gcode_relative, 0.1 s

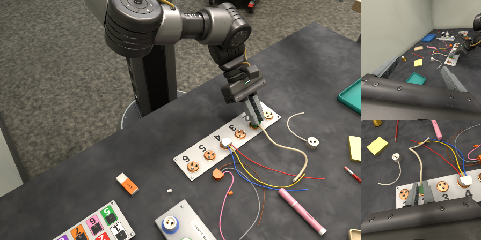R 546 91 39, 68 15 -71, 21 -98 0, 13. L 455 438 276, 75 -59 -29, -65 -63 -43, 110. Base. Camera 902 -282 625, -58 24 -78, 41 91 -3

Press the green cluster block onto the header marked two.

T1 G91 G1 X0.0 Y-0.1 Z6.5
T2 G91 G1 X0.1 Y0.3 Z-0.2
